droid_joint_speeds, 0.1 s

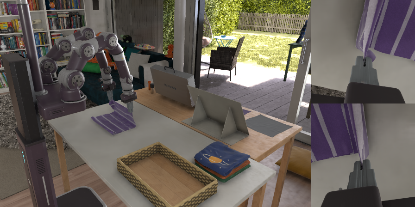R joints -8 33 33 95 -1 13 -81, 448 -136 927, 10 1 -99, 99 0 10, 2. L joints -7 46 10 107 0 11 -84, 457 142 927, 10 -1 -100, -100 0 -10, 2. Torso joints 806. Base. Camera -389 -1432 1602, 58 72 -38, 78 -63 0

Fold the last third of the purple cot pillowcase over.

[-0.01, -0.17, 0.14, 0.23, 0.05, -0.32, -0.04, 0.99, -0.01, -0.16, 0.11, 0.25, 0.01, -0.33, 0.01, 0.96, 0.000, 0.000, 0.000, 0.00]
